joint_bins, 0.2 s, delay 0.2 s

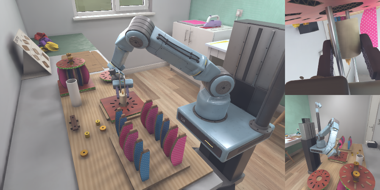R joints 23 54 -40 102 19 130 -34, 453 -233 80, 26 85 -47, -95 30 1, 37. Torso joints 446. Base. Camera 677 475 540, -38 -76 -53, -89 45 0

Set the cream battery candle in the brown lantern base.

128 129 128 128 129 127 128 121 128 128 128 128
